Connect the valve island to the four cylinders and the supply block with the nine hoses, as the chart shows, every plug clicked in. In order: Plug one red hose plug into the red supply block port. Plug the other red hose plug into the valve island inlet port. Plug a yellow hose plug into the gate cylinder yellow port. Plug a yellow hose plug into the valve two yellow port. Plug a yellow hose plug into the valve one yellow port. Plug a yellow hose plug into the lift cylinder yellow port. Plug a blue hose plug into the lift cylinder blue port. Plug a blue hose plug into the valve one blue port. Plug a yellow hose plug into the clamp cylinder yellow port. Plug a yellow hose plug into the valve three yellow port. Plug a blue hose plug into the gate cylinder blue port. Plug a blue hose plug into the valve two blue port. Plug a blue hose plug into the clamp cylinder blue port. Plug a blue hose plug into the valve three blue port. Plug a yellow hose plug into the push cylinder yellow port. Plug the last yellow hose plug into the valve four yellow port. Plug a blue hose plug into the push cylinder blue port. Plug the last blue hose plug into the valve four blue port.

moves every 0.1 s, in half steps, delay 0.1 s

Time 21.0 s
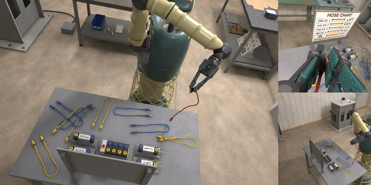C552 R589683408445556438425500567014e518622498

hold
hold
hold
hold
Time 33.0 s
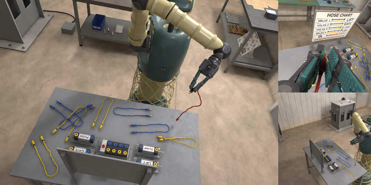C552 R589683408445556438425500567014e518622498

hold
hold
hold
hold
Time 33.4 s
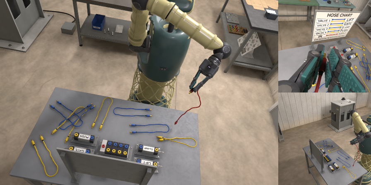C552 R589683408445556438425500567014e518622498

hold
hold
hold
hold
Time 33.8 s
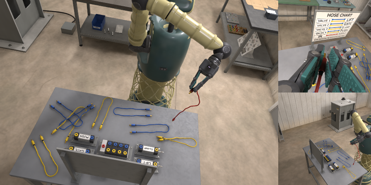C552 R589683408445556438425500567014e518622498

hold
hold
hold
hold
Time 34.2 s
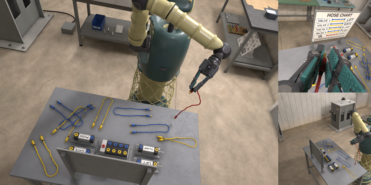C552 R589683408445556438425500567014e518622498

hold
hold
hold
hold
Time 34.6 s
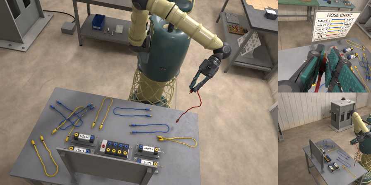C552 R589683408445556438425500567014e518622498

hold
hold
hold
hold
